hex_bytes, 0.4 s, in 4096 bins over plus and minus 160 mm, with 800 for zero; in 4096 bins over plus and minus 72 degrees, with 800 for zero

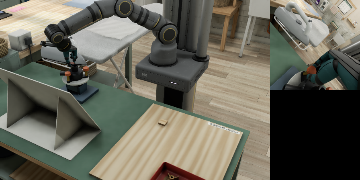R -289 676 1301, 0 100 1, 43 -1 90, 11, tips 12 23 104, 13 55 105, 6 38 53. Base. Camera 811, 0 53 85, 100 -1 0

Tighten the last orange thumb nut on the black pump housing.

8007FB7FB80680670AD857F173E8307E48BF839800800800800800800
